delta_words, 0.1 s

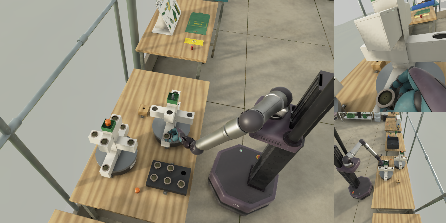R 26 1194 770, -78 62 13, 16 0 99, 17, tips 15 24 124, 15 67 126, 7 44 67, -10 41 60, -21 40 54. Base. Camera 1359, 2 78 63, 100 -2 0

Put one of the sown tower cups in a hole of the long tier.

R left 1 open 4t500496500i500504500m500499500r500500501l500500501 B500500500
